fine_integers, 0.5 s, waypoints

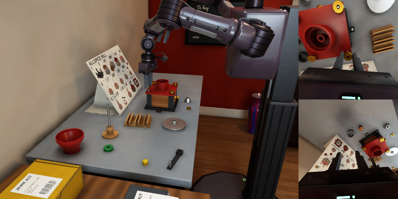R 479 -296 302, 24 20 -95, -79 60 -7, 40. L 500 -1 130, 0 1 -100, 28 96 1, 24. Base. Camera 252 1127 553, 19 -90 -40, -98 -21 -1
47916,-29649,30162,-12736,25292,1052,4017,49973,-143,13000,-4499,-31074,-97,2446,0,0,0

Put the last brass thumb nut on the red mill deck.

47924,-29632,30165,-12741,25299,1037,4017,49908,-283,12228,-4496,-31047,23,14,-3,7,5
